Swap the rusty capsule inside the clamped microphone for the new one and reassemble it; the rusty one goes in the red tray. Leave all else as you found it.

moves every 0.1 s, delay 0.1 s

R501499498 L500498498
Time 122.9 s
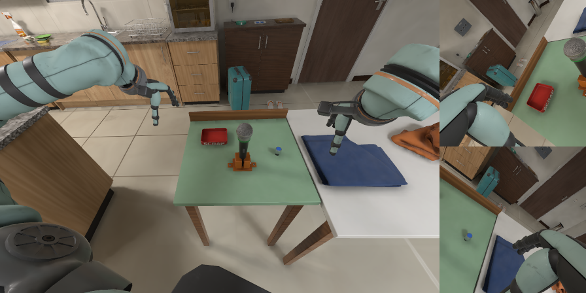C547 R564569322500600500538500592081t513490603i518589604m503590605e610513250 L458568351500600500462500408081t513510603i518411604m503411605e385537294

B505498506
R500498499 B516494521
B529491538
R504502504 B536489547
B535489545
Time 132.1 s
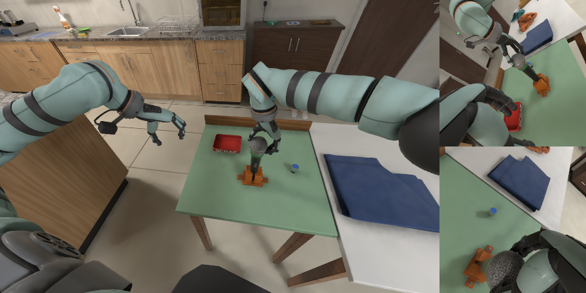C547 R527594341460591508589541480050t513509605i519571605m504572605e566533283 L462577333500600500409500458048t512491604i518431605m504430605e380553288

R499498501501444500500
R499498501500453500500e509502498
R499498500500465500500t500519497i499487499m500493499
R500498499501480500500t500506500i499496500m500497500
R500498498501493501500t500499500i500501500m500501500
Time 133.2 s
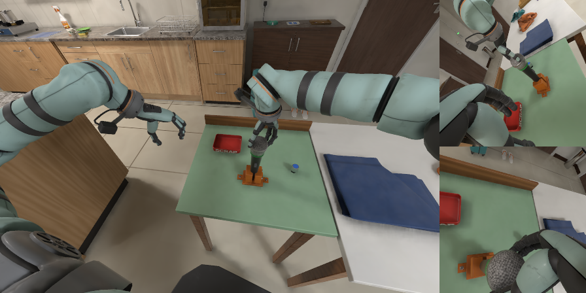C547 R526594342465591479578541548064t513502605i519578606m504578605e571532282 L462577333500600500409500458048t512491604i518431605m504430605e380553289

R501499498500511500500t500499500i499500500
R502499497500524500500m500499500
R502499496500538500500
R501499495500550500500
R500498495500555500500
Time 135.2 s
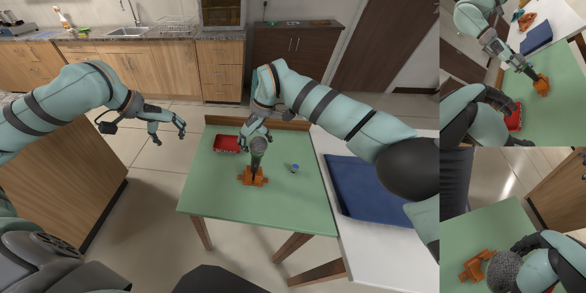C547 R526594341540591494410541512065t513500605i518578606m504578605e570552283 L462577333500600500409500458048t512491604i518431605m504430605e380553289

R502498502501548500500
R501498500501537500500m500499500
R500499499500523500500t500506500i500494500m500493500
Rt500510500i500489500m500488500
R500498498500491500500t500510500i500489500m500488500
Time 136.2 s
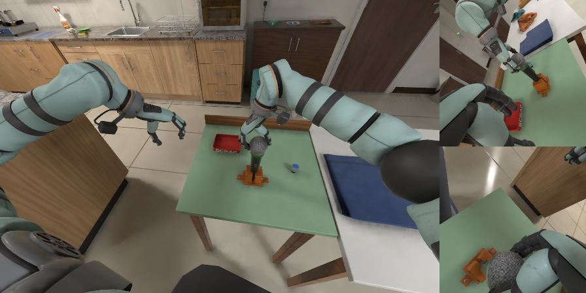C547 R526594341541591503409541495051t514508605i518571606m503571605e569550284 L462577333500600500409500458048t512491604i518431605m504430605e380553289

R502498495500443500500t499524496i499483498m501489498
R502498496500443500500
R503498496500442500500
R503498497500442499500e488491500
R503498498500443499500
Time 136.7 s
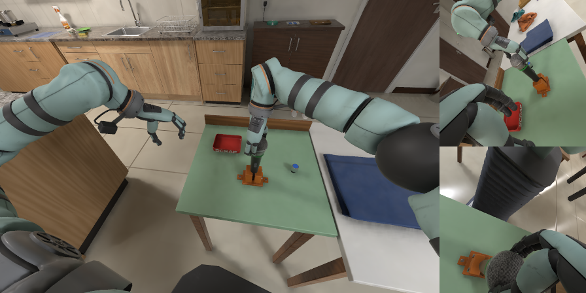C547 R526594341517591537462541417050t515508605i518571605m503571605e564543284 L462577333500600500409500458048t512491604i518431605m504430605e380553289

R504498499500443499500
R503498499500442500500
R503498500500443500500
R503498501501443499500t497524496
R502498501501442499500
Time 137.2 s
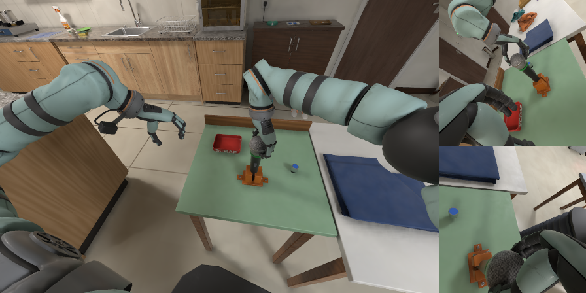C547 R527594341475591532556541428050t515508605i518571605m503571605e564536284 L462577333500600500409500458048t512491604i518431605m504430605e380553289

R501498501500442500500
R500498502500442500500
R500498501501442500500e510497499
R499498501501442500500
R498498501500443500500
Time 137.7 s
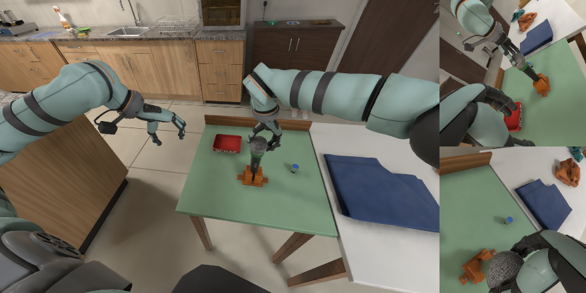C547 R527594341460591492590540517050t514508605i518571606m503571605e568532282 L462577333500600500409500458048t512491604i518431605m504430605e380553288

R498498500500444500500
R498498499501451501500
R498499499501462501500t498520497i499486499m501490499
R499499498500477500500t499508500i500494500m500496500
R500498498500491500500t501500500i500501500m500501500
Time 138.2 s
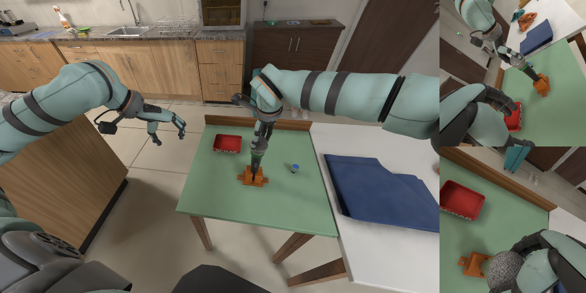C547 R526594342478592466552540575051t513508605i518571606m504572606e572531281 L462577333500600500409500458048t512491604i518431605m504430605e380553288

Rt500499500i500501500
Rt500498500i500501500m500502500
Rt499498500i500502500m500502500
R500499498t499495500i500504500m500504500
Rt499494500i499506500m500505500
Ri499504500m500503500
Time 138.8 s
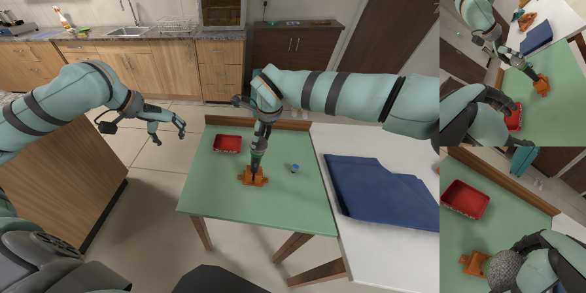C547 R526594342478591466551540576062t513503605i518577606m503577605e572532281 L462577333500600500409500458048t512491604i518431605m504430605e380553289

R502498498500509501500i499501500
R502498498500523501500i500499500
R502498497500537500500
R503499496500549500500
R502499495500555500500e489505503
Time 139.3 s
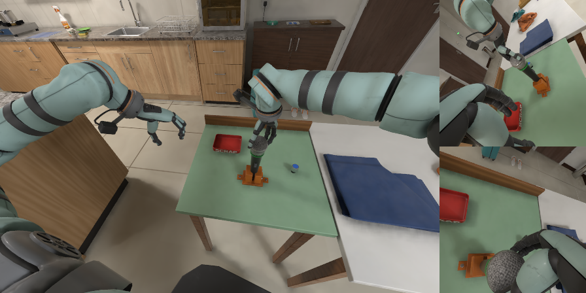C547 R527594342463591482582541540065t513500605i518578606m503578605e570531282 L462577333500600500409500458048t512491604i518431605m504430605e380553289

R502499495500557499500e488508503
R501499495500557499500
R500498495500557500500
R499499495500557500500
R499499495500557500500
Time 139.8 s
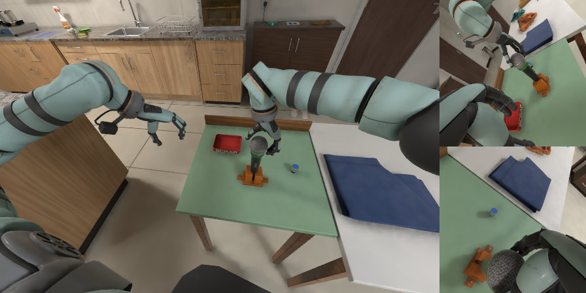C547 R527594341467591524573541446065t513500605i518578606m503578605e565535283 L462577333500600500409500458048t512491604i518431605m504430605e380553289

R498499495500557500500
R498499496500557500500
R497499497500557500500
R497499497500557500500
R498498498500557500500e502516501
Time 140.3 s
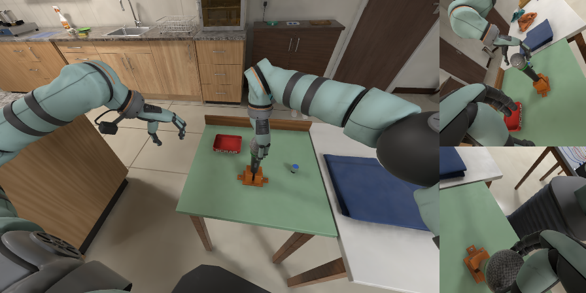C547 R526594341506591540486541410065t513500605i518578606m503578605e563541284 L462577333500600500409500458048t512491604i518431605m504430605e380553289

R498498499500557500500
R498499500500557500500
R498499501500557500500
R499499501500557500500
R499498501501557500500
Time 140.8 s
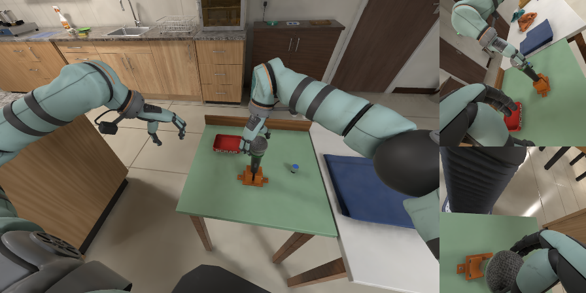C547 R526594341539591513414541471065t513500605i518578606m503578605e567548284 L462577333500600500409500458048t512491604i518431605m504430605e380553289

R500498501501557500500e510515498
R501499502500557500500
R501499501500550501500
R501498500500538501500t500499500m500499500
R501499500500524500500t500505500i500495500m500494500
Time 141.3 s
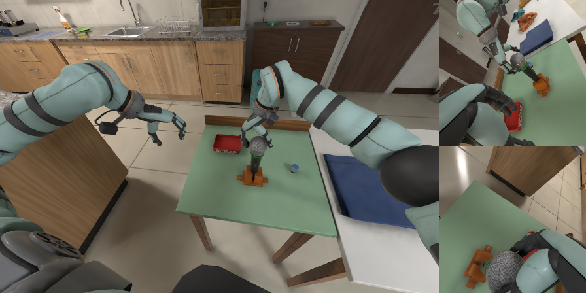C547 R526594341533591476426541554066t513500605i518578606m503578605e573554283 L462577333500600500409500458048t512491604i518431605m504430605e380554289

Rt500510500i500489500m500488500
R500498498501493500500m500488500
R500498497501477500500t500509500i500495500m500500499
R500498495500461500500t500503500i500498500m500499499
R500498494499450500500t499513499i500492499m501495498
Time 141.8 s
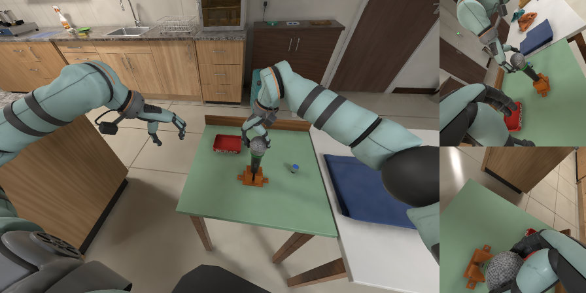C547 R526594341538591485415541534053t514506605i518572606m503572605e572553283 L462577333500600500409500458048t512491604i518431605m504430605e380553289

R501498494500445500500t500522497i500485498m501490498
R501498495500443500500t500523497i500485498
R502498496500443500500t499525496i499483498m500489499
R503498496500443500500m500489499
R503498496500442500500
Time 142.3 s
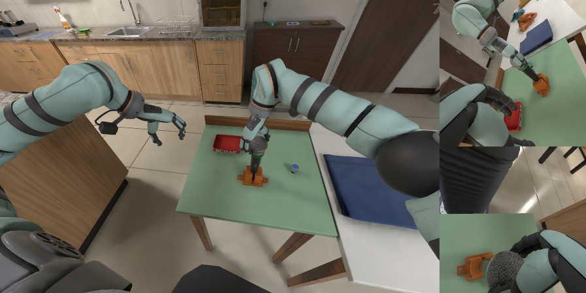C547 R526594341531591526429541442050t515508605i518570605m503570605e566546284 L462577333500600500409500458048t512491604i518431605m504430605e380554289

R503498497500442499500e488490501
R503498498500443499500
R503498499500443500500
R503498500501443500500
R503498500501443499500
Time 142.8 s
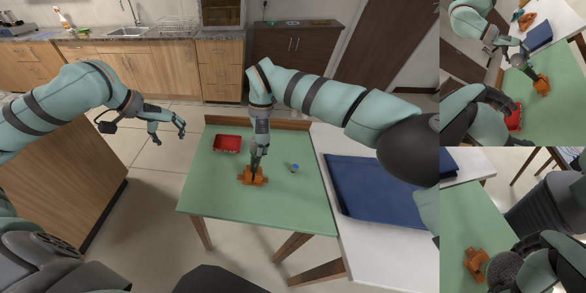C547 R526594341491591540518541410050t515508605i518570605m503570605e563539284 L462577333500600500409500458048t512491604i518431605m504430605e380553289

R502498501501442499500t496524496
R501498501500442500500
R501498501500442500500
R500498501501443500500
R499498501501443500500e510497498
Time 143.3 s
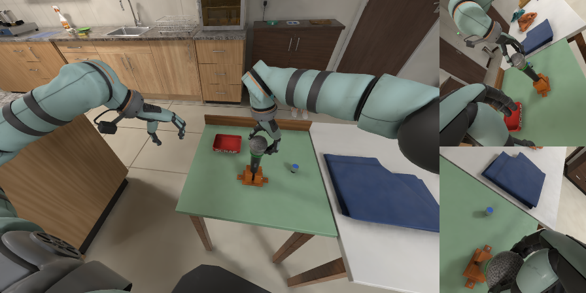C547 R527594341461591511588541474050t515508605i518570605m503570605e565532282 L462577333500600500409500458048t512491604i518431605m504430605e380553288

R498498501501442500500
R498498501501442500500
R497498500501443501500t496524496
R497498499500451501500
R498498498500461500500t496521496i500485498m501489498
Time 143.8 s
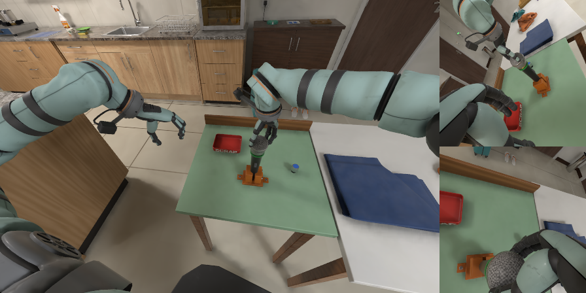C547 R526593342471591472567541563050t513508605i518570605m503571605e571531281 L462577332500600500409500458048t512491604i518431605m504430605e380553288

R499498497501476501500t499510499i500493499m501495499
R500498497501490501500t501500500i499500500m499500500
R500498497500497501500t501499500i499501500m500501500
Rt500498500i499501500m500501500
Rt500498500i500501500m500501500
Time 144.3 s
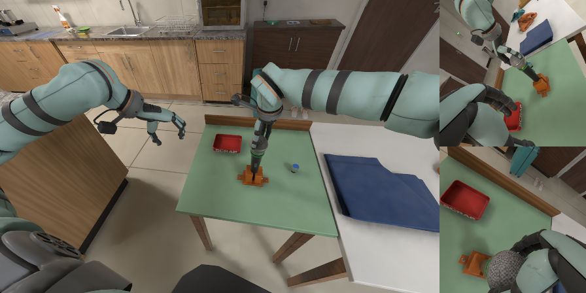C547 R526593341478591466550541576055t514506605i518574605m503574605e572531281 L462577333500600500409500458048t512491604i518431605m504430605e380553288

Rt500496500i500502500m500503500
Rt499494500i500505500m500505500
R501499498i500505500m500505500
R501499498500505500500i500503500m500502500
R502499498500517500500i499500500
R502498498500531500500i500499500
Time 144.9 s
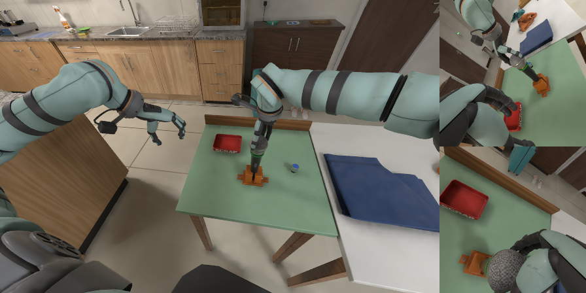C547 R526594341474591469559541570066t513500605i518579605m503579605e572531281 L462577333500600500409500458048t512491604i518431605m504430605e380553289

R502498497500545500500i500499500
R503499496500554500500e489505503
R502499495500557500500e489507503
R501499494500557500500e488508504
R500499494500556499500
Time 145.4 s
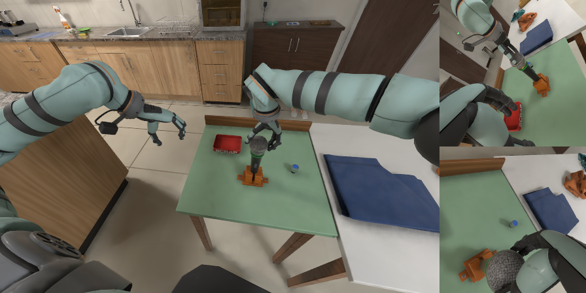C547 R527594341459591505590541489066t513500605i518578605m503578605e568533283 L462577333500600500409500458048t512491604i518431605m504430605e380553289

R500498495500557499500
R499498495500557500500
R498498496500556500500
R498499496500557500500
R498499497500557500500
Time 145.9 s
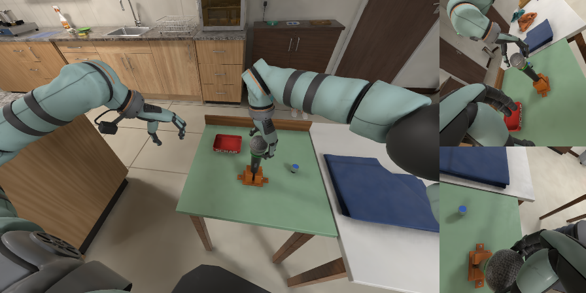C547 R526594341485591538533541415066t513500605i518578605m503578605e563537284 L462577333500600500409500458048t512491604i518431605m504430605e380553289

R498499497500557500500
R497499498500557500500
R497499499500557500500e503516500
R498498500500557500500
R498499500500557500500
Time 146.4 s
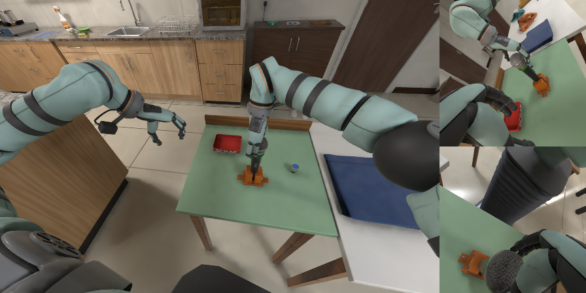C547 R526594341527591530440541431066t513500605i518578605m503578605e565545284 L462577333500600500409500458048t512491604i518431605m504430605e380553289

R499499500500557500500
R499498501501557500500
R499498502501553500500e508514498
R501499501500543500500
R501499500500530501500t500503500i500495500m500496500
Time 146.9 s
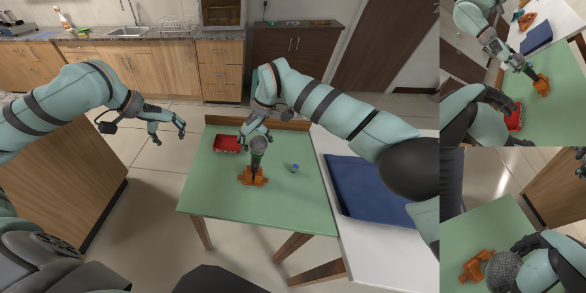C547 R526594341541591494410541513066t513500605i518578605m503578605e570551283 L462577333500600500409500458048t512491604i518431605m504430605e380553289

R500498499500515501500t500509500i500490500m500490500
R500498498500499500500t500511500i500488500m500488500
R500498497500483500500t499510500i500495500m500493500
R501498496500468500500t499501500i500498500m501500500
R502499495500454500500t500511500i500492500m501498499
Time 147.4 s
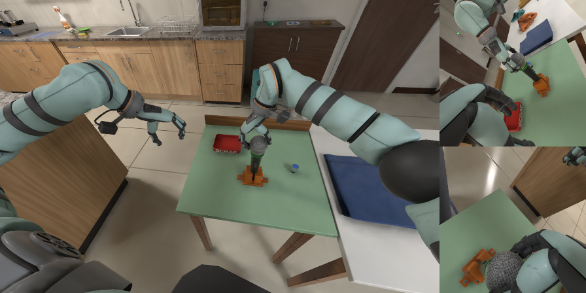C547 R526594341541591499409541502053t513505605i518571605m503571606e570550283 L462577333500600500409500458048t512491604i518431605m504430605e380553288

R502498494500445500500t500521498i499486499m501494499
R503498495500443500500t501525496i499483498m500492498
R503498496500443500500t501525496m500491498
R503498496501442500500i500482497m500491498
R504498497501442500500
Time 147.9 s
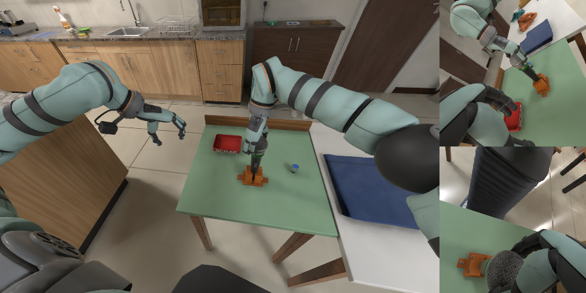C547 R526594341520591535454541421050t514507605i518570605m503570605e565543284 L462577333500600500409500458048t512491604i518431605m504430605e380553289

R504498498500443499500
R504498499500443499500
R504498500501442500500e500491499
R503498500501442500500e503493499
R502497501501442500500
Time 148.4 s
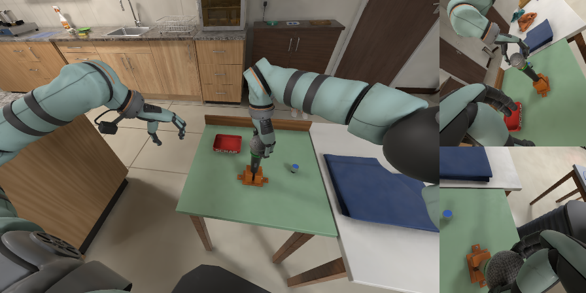C547 R527594341478591534549541423050t514507605i518570605m503570605e564537284 L462577333500600500409500458048t512491604i518431605m504430605e380553289

R502497502501442500500
R501496502501442500500t498524496
R500495502501443500500
R499495502501443500500
R498495501501442500500
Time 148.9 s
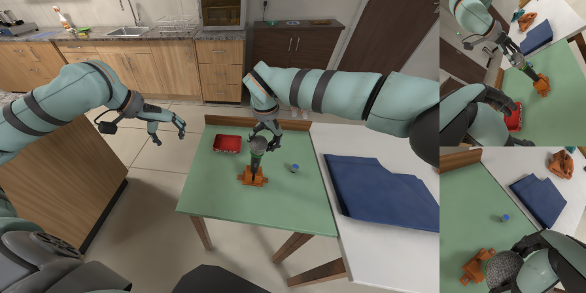C547 R527593341460591496591540508050t513508605i518571605m503571605e568531282 L462577333500600500409500458048t512491604i518431605m504430605e380553288

R498494501500442500500
R497494500500442501500
R496494500501442501500
R496495499501447501500e509507499
R497495498500457501500
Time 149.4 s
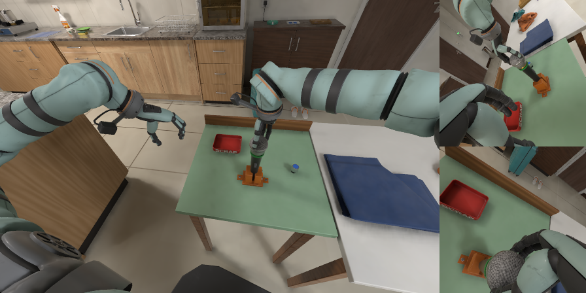C547 R526593341484591463537540584050t512508605i518571605m503571605e573531281 L462577332500600500409500458048t512491604i518431605m504430605e380553288

R498496498500470501500
R500498499500485501500t503523497m501490499
R501499500
hold
hold
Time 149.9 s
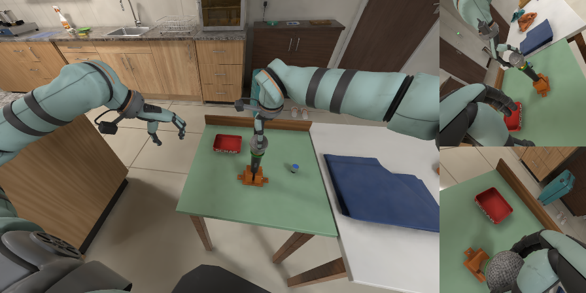C547 R526592342495591459512541590050t512507605i519570605m503570605e574532281 L462577333500600500409500458048t512491604i518431605m504430605e380553288

R501490499
R501480499
R501472499
R505468499t503525496
R520473501500504500500
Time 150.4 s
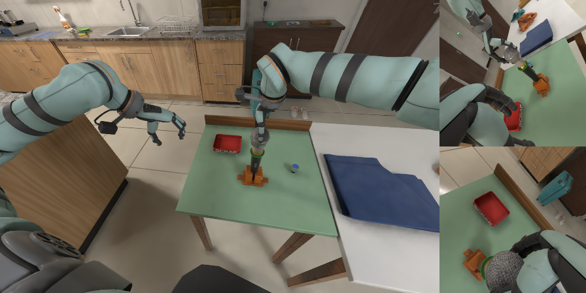C547 R526583342495591460512541591050t513507605i519570605m503570605e573528280 L462577333500600500409500458048t512491604i518431605m504430605e380553289

R537483503500509500500 L502498499
R548491505500511500500 L512499500e505498509
R552496505500512500500 L523499501e510494517
R552498505500513500500 L535499503e520494529
R551499505500513500500 L544500504e529508539
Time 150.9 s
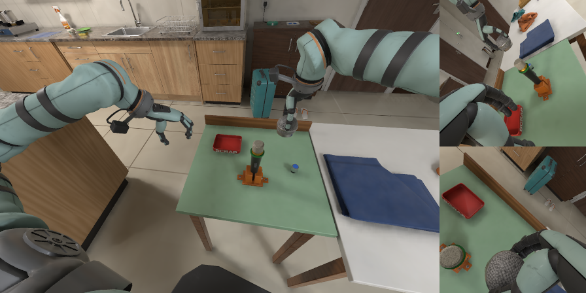C547 R551577346486591461530541586050t514507605i519570605m503570605e585524275 L471578334500600500409500458048t512491604i518431605m504430605e385551296

R551499505500512499500 L551500505e540518545
R551498505500512499500 L554500505e547519544
R549498504501511500500 L555500504e552517540
R544499502501510500500 L555500504
R534498501500508499500 L556500504
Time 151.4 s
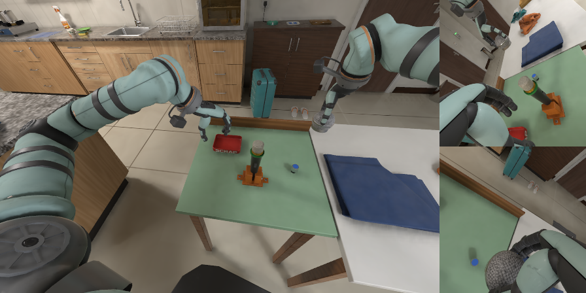C547 R577577349478591466548541577050t514507605i519570605m503570605e592526272 L499579337499600499409499458048t512491604i518431605m504430605e410559318

R522498501500505499500 L555500504
R510499500 L552501504
R502499498500501500500 L546502504
L531507502
L516512500
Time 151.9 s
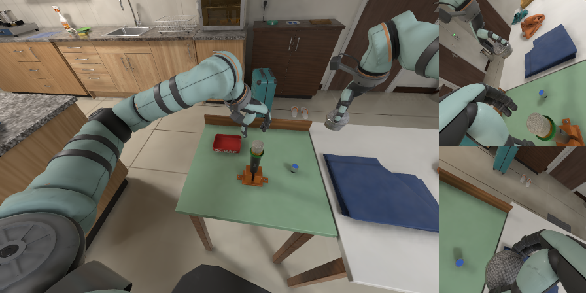C547 R583577349476591467552541575050t514507605i519570605m503570605e592527272 L524581340499600500409499458048t512491604i518431605m504430605e433561327

L506508499
L501502499
hold
hold
hold
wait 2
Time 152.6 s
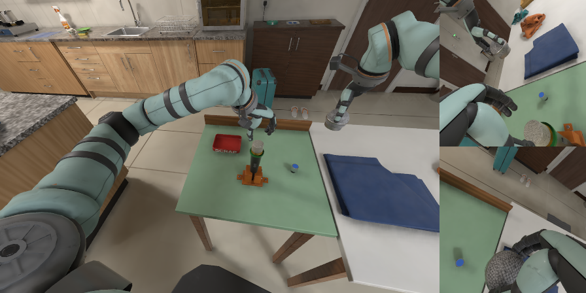C547 R583577350476591467552541575050t514507605i519570605m503570605e592527272 L526584340500600500409500458048t512491604i518431605m504430605e435563326

R499498498
hold
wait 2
L500505499e502509498
L500512499
L500517499
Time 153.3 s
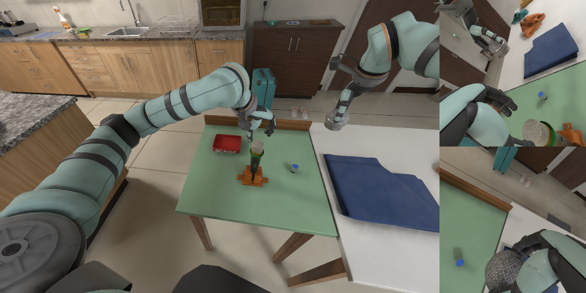C547 R583577350476591467552541575050t514507605i519570605m503570605e592527272 L526587341500600500409500458048t512491604i518431605m504430605e435566326

L499519498t500496500i500503500m500503500
L499516498t500491500i500508500m500508500
L500512498t500488500i500512500m500512500
L500507499t500497500i500502500m500501500
Lt501493499i500504500m500501500
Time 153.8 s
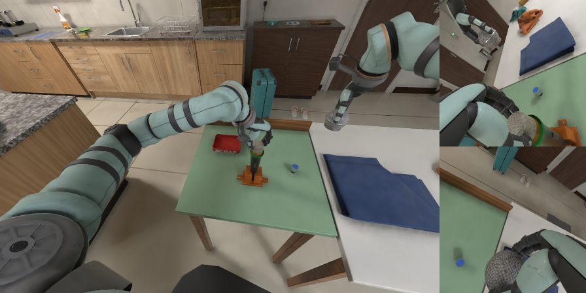C547 R583577350476591467552541575050t514507605i519570605m503570605e592527272 L526595341500600500409500458032t512483605i518439605m504439605e434572324

Lt501489498i500506499m500502499
L500499499m500504499
Lt501490498i500508498m500505499
hold
L500497498
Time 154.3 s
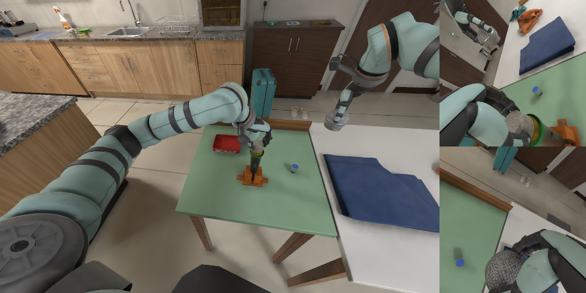C547 R583578350476591467552541575050t514507605i519570605m503570605e592527272 L526595341500600500409500458029t513481604i518440605m503439605e434572324

L500490498t501490498
L499481499
L497471501
L492467506
L480481517
